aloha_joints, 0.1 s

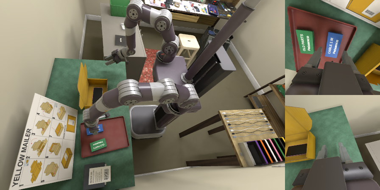R joints 21 37 38 114 -17 -60 -4, 466 -280 140, 77 -2 -64, -2 -100 1, 40. L joints 4 65 10 73 0 32 8, 541 226 67, 0 0 -100, 21 -98 0, 67. Torso joints 781. Base. Camera 439 466 946, -24 -46 -85, -97 12 21
[0.077, 1.127, 0.170, 1.282, -0.005, 0.556, 0.134, 0.71, 0.359, 0.651, 0.669, 1.991, -0.299, -1.046, -0.074, 0.43, 0.781, 0.000, 0.000, 0.000]

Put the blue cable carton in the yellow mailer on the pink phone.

[0.076, 1.157, 0.170, 1.258, -0.005, 0.551, 0.134, 0.71, 0.359, 0.651, 0.669, 1.992, -0.299, -1.045, -0.073, 0.43, 0.780, 0.000, 0.000, 0.000]
